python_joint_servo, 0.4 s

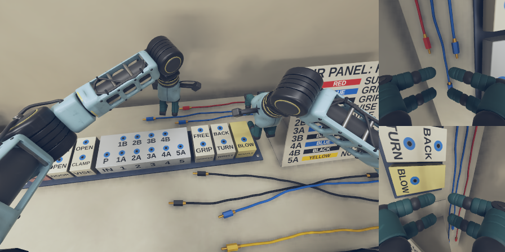R joints 42 51 -46 129 46 -96 49, 466 -190 119, 43 1 -90, 89 15 43, 16, tips 19 -16 109, 19 16 109, -19 16 109, -19 -16 109. L joints 64 16 -64 80 52 -96 49, 555 59 79, 19 1 -98, -98 8 -19, 16, tips 19 16 109, 19 -16 109, -19 -16 109, -19 16 109. Torso joints 666. Base. Head 0 54. Camera 127 -1 556, 58 0 -81, 0 -100 0
right.servo_j([0.727, 0.889, -0.796, 2.243, 0.810, -1.676, 0.852])
right.gripper.move(0.016)
right.move_thumb(0.019, -0.016, 0.109)
right.move_index(0.019, 0.016, 0.109)
right.move_middle(-0.019, 0.016, 0.109)
right.move_ring(-0.019, -0.016, 0.109)
left.servo_j([1.119, 0.287, -1.121, 1.401, 0.914, -1.672, 0.856])
left.gripper.move(0.016)
left.move_thumb(0.019, 0.016, 0.109)
left.move_index(0.019, -0.016, 0.109)
left.move_middle(-0.019, -0.016, 0.109)
left.move_ring(-0.019, 0.016, 0.109)
torso.move(0.666)
base.move(0.000, 0.000, 0.000)
head.move(0.001, 0.949)

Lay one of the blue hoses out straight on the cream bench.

right.servo_j([0.741, 0.815, -0.790, 2.211, 0.929, -1.773, 0.897])
right.gripper.move(0.017)
right.move_index(0.019, 0.017, 0.109)
left.servo_j([1.060, 0.308, -1.062, 1.200, 0.993, -1.676, 0.859])
